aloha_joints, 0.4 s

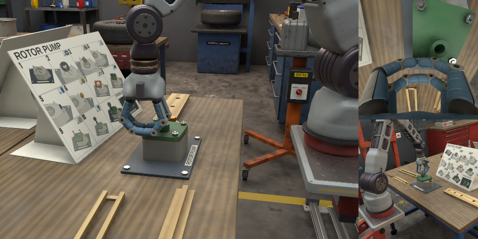R joints -20 25 114 0 40 -164, 769 166 80, 1 0 -100, -100 -6 -1, 0, tips 18 -9 129, 18 7 128, -18 3 128, -18 -3 127. Torso joints 344. Base. Camera 554 924 405, 16 -92 -34, -98 -18 1
[-0.343, 0.439, 1.995, -0.005, 0.695, -2.856, 0.00, 0.018, -0.009, 0.129, 0.018, 0.007, 0.128, -0.018, 0.003, 0.128, -0.018, -0.003, 0.127, 0.344, 0.000, 0.000, 0.000]

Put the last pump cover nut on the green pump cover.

[-0.332, 0.456, 1.973, 0.003, 0.704, -2.381, 0.00, 0.018, 0.003, 0.121, 0.018, -0.008, 0.119, -0.018, -0.014, 0.117, -0.018, 0.014, 0.117, 0.344, 0.000, 0.000, 0.000]
